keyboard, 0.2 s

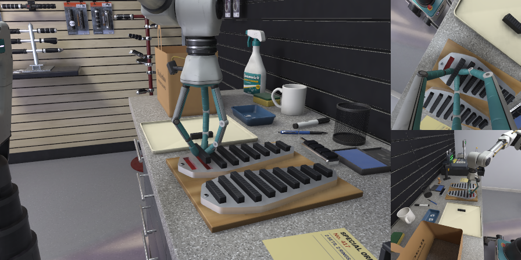R 10 272 649, -1 100 -1, 94 1 34, 11, tips 0 -12 200, 8 9 199, -9 9 199. Base. Camera 323, 0 33 94, 100 1 0

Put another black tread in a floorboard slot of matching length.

> f1 x11
